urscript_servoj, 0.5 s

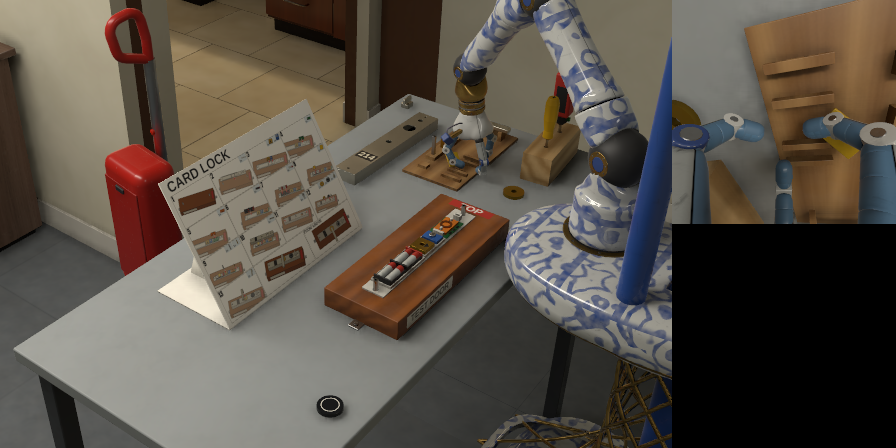R joints 23 43 -1 102 -8 41 21, 466 -204 15, -11 -6 -99, 78 -62 -5, 44, tips 0 -30 133, 28 13 135, -26 15 133. Torso joints 581. Base. Camera -456 1498 1151, 51 -65 -56, -79 -62 0
servoj([0.3969, 0.7421, -0.0190, 1.7737, -0.1350, 0.7072, 0.3607])
rq_move(176)
set_thumb([0.000, -0.030, 0.133])
set_index([0.028, 0.013, 0.135])
set_middle([-0.026, 0.015, 0.133])
set_torso([0.581])
set_base([0.000, 0.000, 0.0000])

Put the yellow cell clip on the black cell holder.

servoj([0.3918, 0.7186, -0.0230, 1.7659, -0.1355, 0.7475, 0.3617])
set_index([0.026, 0.015, 0.133])
set_base([0.000, 0.000, 0.0001])
